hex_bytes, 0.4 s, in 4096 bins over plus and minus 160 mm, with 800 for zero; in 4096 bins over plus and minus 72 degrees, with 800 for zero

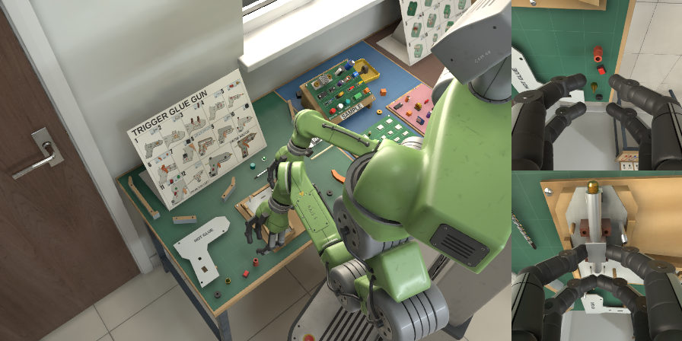R 66 1207 809, -33 91 -24, 61 1 -79, 14, tips 19 -15 146, 18 15 146, -18 5 142, -18 -5 142. L 6 1147 574, -32 91 -25, 62 0 -78, 23, tips 18 20 147, 18 -19 146, -18 -20 146, -18 19 146. Base. Camera 2009, 0 81 58, 100 0 0

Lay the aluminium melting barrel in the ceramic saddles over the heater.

81F807846800800800FF5800800800800800800800800800800800800800800800800800800D04800800800800800800800800800800800800800800800
